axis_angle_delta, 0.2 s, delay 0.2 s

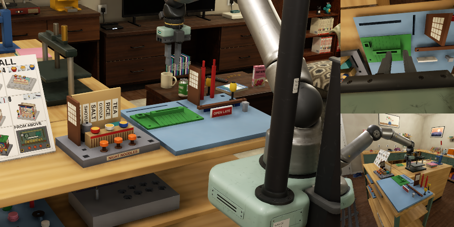R 682 -25 198, 0 0 -100, 1 -100 0, 24. Base. Camera -898 950 701, 80 -49 -35, -51 -86 4

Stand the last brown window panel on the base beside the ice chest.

position: 3.0 -10.2 -1.3; rotation: 0.00 0.00 -1.00 0.5
base: 0.0 0.0 0.0
